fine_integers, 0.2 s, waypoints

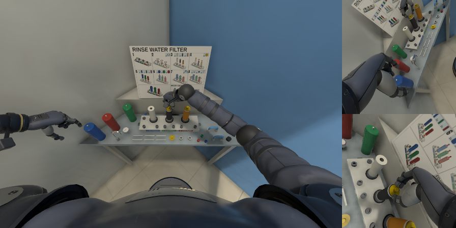R 566 10 183, 1 0 -100, 77 64 1, 25, tips 15 27 125, 23 67 125, 7 67 126, -10 41 65, -22 39 59. L 349 444 281, 0 0 -100, -78 62 0, 43, tips 15 -8 125, 15 -86 126, 6 -44 74, -10 -40 66, -21 -39 60. Base. Head 0 55. Camera 122 0 737, 57 0 -82, 0 -100 0
56600,952,18263,13350,28286,53,2457,1498,2718,12466,2334,6667,12539,651,6682,12567,-1019,4086,6502,-2154,3932,5894,34854,44383,28149,-13611,28288,-43,4253,1471,-758,12453,1461,-8631,12573,626,-4390,7424,-958,-3989,6597,-2097,-3917,5958,0,0,0,-5,9599

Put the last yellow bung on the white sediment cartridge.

56512,970,19249,13349,28287,55,2583,1509,2707,12469,2334,6767,12539,647,6739,12566,-1019,3986,6602,-2118,3928,5851,34865,44378,28163,-13610,28287,-42,4217,1477,-795,12454,1457,-8645,12572,627,-4391,7434,-963,-3980,6595,-2074,-3920,5965,1,-1,-3,1,9597
